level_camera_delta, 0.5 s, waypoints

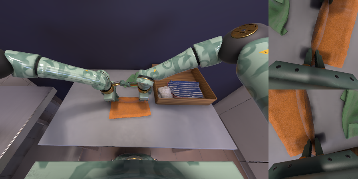R 47 495 315, -2 99 13, -3 -13 99, 12. L -113 496 313, 21 97 13, 3 13 -99, 11. Base. Head 0 52. Camera 1337, 0 79 62, 100 0 0

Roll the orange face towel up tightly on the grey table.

R501500506508503501498 L500499511509503501498 B500500500 E501500
